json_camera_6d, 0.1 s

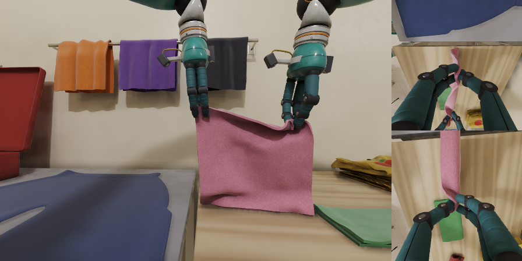R 213 -23 357, -12 99 10, 11 -9 99, 0, tips 0 -11 146, 12 5 148, -12 5 147. L 10 -47 379, 9 99 8, 8 -9 99, 0, tips 0 8 146, 12 -5 147, -12 -4 148. Base. Head 6 0. Camera 959, 0 -100 0
{"right": {"position": [0.213, -0.023, 0.357], "rotation": [-0.987, -0.133, 0.094, 0.106, -0.091, 0.990], "gripper": 0.000, "thumb": [0.000, -0.011, 0.146], "index": [0.012, 0.005, 0.148], "middle": [-0.012, 0.005, 0.147]}, "left": {"position": [0.010, -0.047, 0.379], "rotation": [-0.992, 0.087, 0.093, 0.084, -0.092, 0.992], "gripper": 0.000, "thumb": [0.000, 0.008, 0.146], "index": [0.012, -0.005, 0.147], "middle": [-0.012, -0.004, 0.148]}, "base": [0.000, 0.000, 0.000], "head": [0.098, 0.000]}

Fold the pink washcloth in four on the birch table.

{"right": {"position": [0.212, -0.017, 0.341], "rotation": [-0.987, -0.130, 0.092, 0.104, -0.087, 0.991], "gripper": 0.000, "thumb": [0.000, 0.006, 0.138], "index": [0.012, -0.009, 0.141], "middle": [-0.012, -0.007, 0.141]}, "left": {"position": [0.008, -0.040, 0.363], "rotation": [-0.992, 0.086, 0.093, 0.085, -0.090, 0.992], "gripper": 0.000, "thumb": [0.000, -0.009, 0.137], "index": [0.012, 0.007, 0.141], "middle": [-0.012, 0.011, 0.140]}, "base": [0.000, 0.000, 0.000], "head": [0.098, 0.001]}
